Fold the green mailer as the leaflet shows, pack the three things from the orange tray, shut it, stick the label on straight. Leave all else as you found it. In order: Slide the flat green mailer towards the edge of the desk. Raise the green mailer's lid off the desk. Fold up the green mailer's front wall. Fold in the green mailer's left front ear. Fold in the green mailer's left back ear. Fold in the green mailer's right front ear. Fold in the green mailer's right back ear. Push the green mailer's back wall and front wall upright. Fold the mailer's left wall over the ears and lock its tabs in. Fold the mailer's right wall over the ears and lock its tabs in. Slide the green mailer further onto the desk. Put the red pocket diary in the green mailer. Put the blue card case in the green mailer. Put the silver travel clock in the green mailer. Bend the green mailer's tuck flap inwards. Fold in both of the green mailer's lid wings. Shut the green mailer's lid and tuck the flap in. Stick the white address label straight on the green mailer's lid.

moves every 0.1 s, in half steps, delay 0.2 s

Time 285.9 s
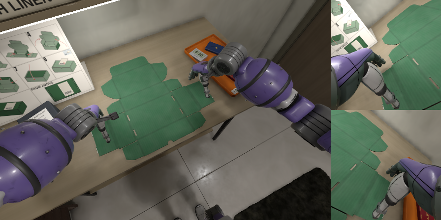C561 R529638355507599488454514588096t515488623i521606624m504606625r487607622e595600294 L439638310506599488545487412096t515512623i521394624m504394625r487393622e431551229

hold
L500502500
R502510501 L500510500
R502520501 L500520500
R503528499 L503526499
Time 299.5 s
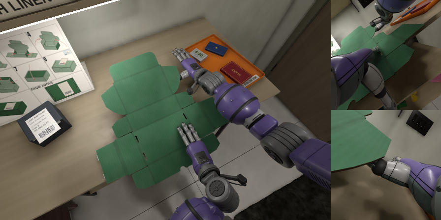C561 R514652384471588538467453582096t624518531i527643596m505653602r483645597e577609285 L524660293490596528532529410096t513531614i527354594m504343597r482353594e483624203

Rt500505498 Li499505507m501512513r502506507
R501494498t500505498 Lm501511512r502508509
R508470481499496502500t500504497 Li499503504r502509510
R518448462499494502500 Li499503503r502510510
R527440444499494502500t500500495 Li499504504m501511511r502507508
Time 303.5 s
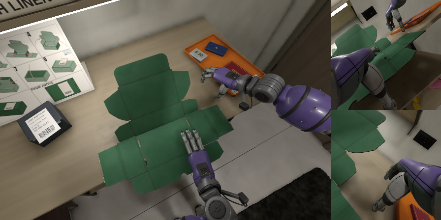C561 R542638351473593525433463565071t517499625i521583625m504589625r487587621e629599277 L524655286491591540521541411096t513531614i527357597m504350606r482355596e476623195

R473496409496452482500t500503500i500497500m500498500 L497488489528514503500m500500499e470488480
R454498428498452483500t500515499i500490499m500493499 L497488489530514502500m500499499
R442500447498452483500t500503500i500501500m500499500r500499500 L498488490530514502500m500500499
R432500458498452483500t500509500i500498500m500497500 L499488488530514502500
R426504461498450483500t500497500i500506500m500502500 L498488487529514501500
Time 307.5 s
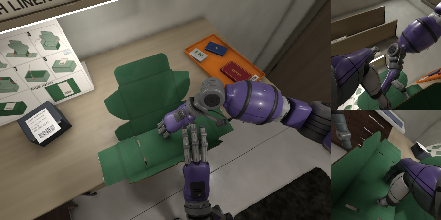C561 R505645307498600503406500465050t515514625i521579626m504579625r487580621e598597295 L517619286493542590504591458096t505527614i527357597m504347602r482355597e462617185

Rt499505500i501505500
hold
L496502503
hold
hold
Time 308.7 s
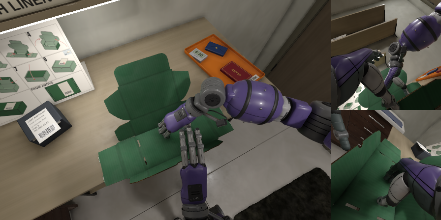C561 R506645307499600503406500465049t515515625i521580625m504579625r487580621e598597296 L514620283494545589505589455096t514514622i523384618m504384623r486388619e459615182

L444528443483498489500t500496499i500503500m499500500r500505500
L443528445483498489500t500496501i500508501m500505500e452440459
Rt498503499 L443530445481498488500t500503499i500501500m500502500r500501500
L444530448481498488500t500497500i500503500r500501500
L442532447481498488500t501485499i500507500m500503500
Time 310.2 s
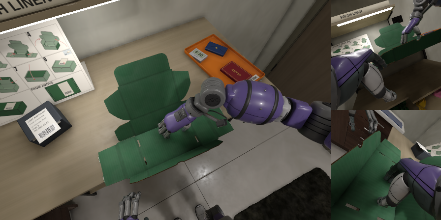C561 R505645307498600503406499465050t515514624i521579625m504579625r487580621e598597295 L477649246510583555531550419072t515497624i521410625m504410625r487410622e435577160

L482494538493500496500
L480488539491502495500
L480482539491502495500
L485478542492502494500
Rt498504501 L493478544493502492500
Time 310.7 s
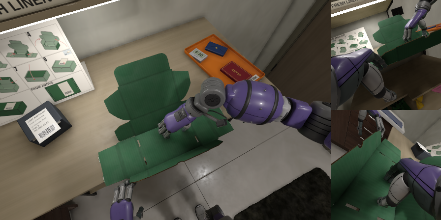C561 R505645307498600503406499465050t515514624i521579625m504579625r487580621e598597295 L472649254513587548532542415072t515497624i521410625m504410625r487410622e433576163

L500476543494502490500
L510478541491504491500
Rt498503500 L517480541488506489500i500498500
L523482537485506490500e488502541
Ri501503501 L531486532481506492500
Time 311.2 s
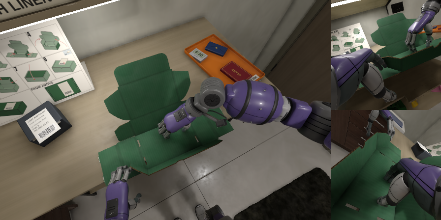C561 R505645307499600504406500465049t515515625i521580625m504579625r487580621e598597295 L471643264520589541533534412072t515497624i521411625m504410625r487410622e431576168

L537488524480508494500
L541492517478508495500
L542496511479508498500i501499500
Rt498503499 L543500504479508500500
L541504495480506503500
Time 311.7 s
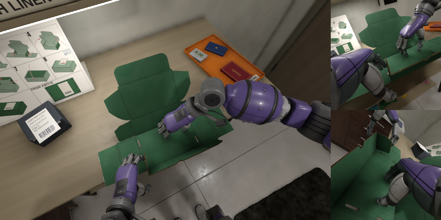C561 R505645307498600503406500465050t515514625i521579626m504579625r487580621e598597295 L480639271528593525529517406073t515497624i520409625m504410625r487410622e428578179

L538508488482504504500
Ri500504500 L526508489488504505500
L505504498497502501500
L482498509506498497500i501501500
L459494514514494494500
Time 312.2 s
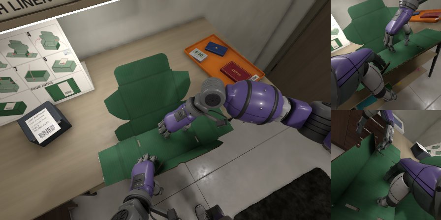C561 R505645307498600503406499465050t515514624i521579626m504579625r487580621e598597295 L490640269526596509524503403073t515497624i521408625m504410625r487410622e429582188

L445498510523492494500
L439504500530490500500i500501500
L439506486524492501500i499501500
Rt498504501 L439504479512496502500
L452502484
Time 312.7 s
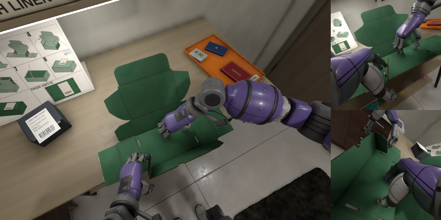C561 R505645307498600503406499465050t515514624i521579625m504579625r487580621e598597295 L480639271528593525529517406073t515497624i522409625m504410625r487410622e429578179

L474504493502500501500
L493502501
hold
hold
hold
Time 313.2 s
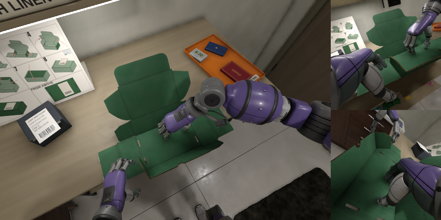C561 R505645307499600504406500465049t515515625i521580625m504579625r487580621e598597296 L471640267527591531530523408072t515497624i521410625m504410625r487410622e428573171

hold
Lt500505501i500493499m500497500r500499500
Ri500503501 Lt499518498i500480494m500487497r500492499
Rt498503499 Lt499529491i500468487m500476493r500478494
Lt501532483i500469484m500468486r500472490
Rt498503499 Lt500523484i500479487r500473488
Lt498512490m500485491
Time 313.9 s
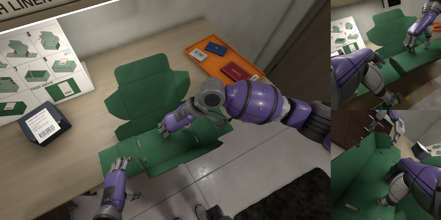C561 R505645307499600503406500465050t515514625i521579626m504579625r487580621e598597296 L471640267526591531530523408096t514513622i521391620m504397623r487401620e428573171

Lt500504495m500492494r500488492
Lm500495497
Ri501504500 L496502503498500499500t501500499
L480498512488502493500e489480517
L461494523476506490500e482464531
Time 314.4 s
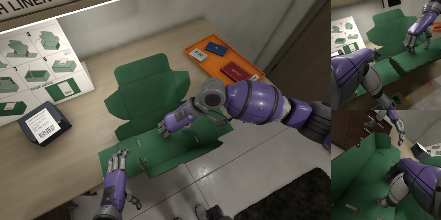C561 R505645307498600503406499465050t515514624i521579626m504579625r487580621e598597295 L471640267526591531530523408096t515536606i521370607m504370608r487371606e428573171

L449488532471508487500
L451488533469510486500
L453490534470510484500
Rt498504501 L453490534470508484500t501500500
L447490540465510484500
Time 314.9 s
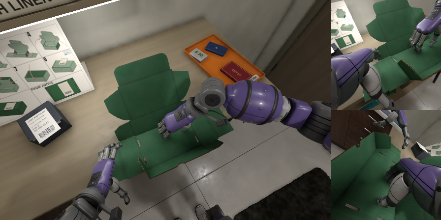C561 R505645307498600503406499465050t515514624i521579625m504579625r487580621e598597295 L463638272535593512527502404096t515536606i521370607m504369608r487370605e425566179

L442488551457514482500
L448488561454518480500
Rt497503500i500503501 L462488568454518480500
L491494561457518482500
L518502543463518485500
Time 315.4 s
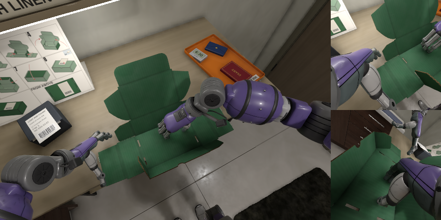C561 R505645307499600504406500465050t515515625i521580625m504579625r487580621e598597296 L449635282548584477514466407096t515536606i521370607m504369608r487370605e424564200

L524500510479510489500
L517490480497500492500
Rt497503499 L515484463507492495500
L522484462510490494500e477486436
Ri500504500 L532488469511488497500
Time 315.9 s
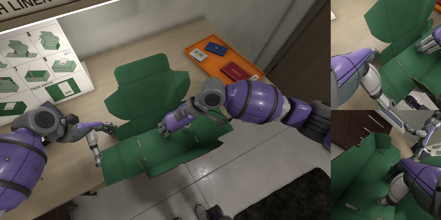C561 R505645307498600503406500465049t515515625i521579626m504579625r487580621e598597296 L452632288554569452498444417096t515536606i521370607m504369608r487370605e429567219

L542488477513484498500
Rt498503500 L550492483512482499500i501501501
Rt498503500 L557494491510480503500
L561498500508478506500i502501501
L565500509505476507500
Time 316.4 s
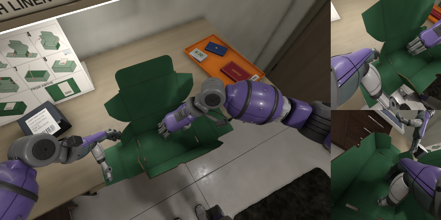C561 R505645307498600503406499465050t515514624i521579625m504579625r487580621e598597295 L462629281561572467508453412096t515536606i520370606m504369608r487370605e424564204

Ri501504500 L563506517503474511500
L562512524504474513500
L556518531504476513500
L551522536503476511500i502501501e513518552
L541526542502476510500
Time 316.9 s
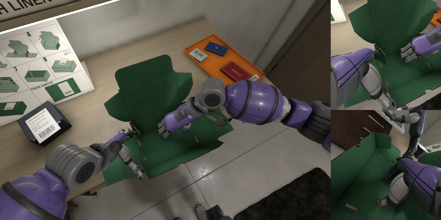C561 R505645307498600503406500465050t515514624i521579625m504579625r487580621e598597295 L478630284559579484531460414096t515536606i521370607m504369608r487370605e424564204

L530528543503476508500
L513514523503488504500
Ri500503501 L497496494501502498500
L470480471497518492500i500500499
L450474458496530487500
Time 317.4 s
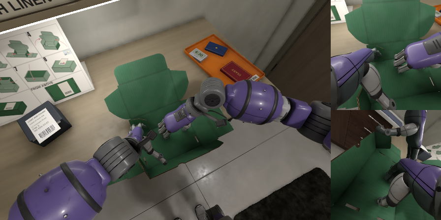C561 R505645307498600503406500465050t515514624i521580625m504579625r487580621e598597295 L487635293554584497549465420096t515536606i522371608m504369608r487370605e428569215

L432476458495534484500i499499499
Rt498504501 L424480465493532483500
L425486472496524487500
L433494476497514492500
Rt498503500 L457500482
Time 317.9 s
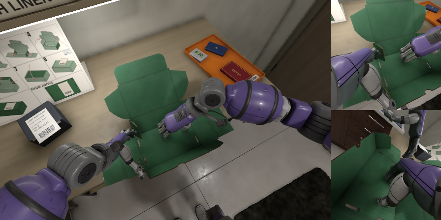C561 R505645307498600503406499465050t515514624i521579625m504579625r487580621e598597295 L475629282560577481526458413096t515536606i522370607m504369608r487370605e424563203

hold
L496502503500500500500
L498502504
hold
R504522500t498501499i501505500m500502500r500502500 L499500502t500499502i500502502m500502502r500502501
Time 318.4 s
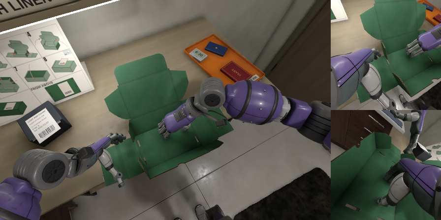C561 R505645307499600503406500465049t515515625i521579626m504579625r487580621e598597296 L466628278562575477519457412096t515536606i521370607m504369608r487370605e423562198

R515504497498508504500t498495499i501512500m500507500r500507500 L504490502504504505500t500493507i500507507m500508507r500507506
R532480494497518510500t498489499i501517499m500511500r500511500 L508476502508510511500t500488510i500512510m500513510r500512510e496482498
R544460489495524513500t500485500i501515499 L512470502510514515500t500489509i500513510m500513510r500511509
R549456488496526516500t502491501i500503500 L516472504510516515500t500491505i500514509m500513508r500512508
R549466488496528516500t502497500i499496500 L520480506510516512500t500495503i500513508m500513508r500512508
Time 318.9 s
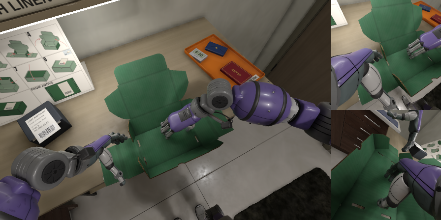C561 R509642306495600502404496473067t513508624i522593625m504587625r487588621e603598294 L466625279557579477517461409096t515528614i521379615m504379616r487378612e423560197

R549472488494528515500t502501500 L520486508510516512500t500496501i500513506m500513505r500512506
R549478488494528515500i499496500 L521494511511516513500t500496502i500514504m500512503r500512504
R549480488494528515500 L523500512511516513500t500495503i500512502m500512501r500512501
R550482486494528515500 L524506510511516513500t500492504i500508500m500512500r500512500
R550484486495526513500 L523510512510516515500t500493504i500510500m500512500r500512500
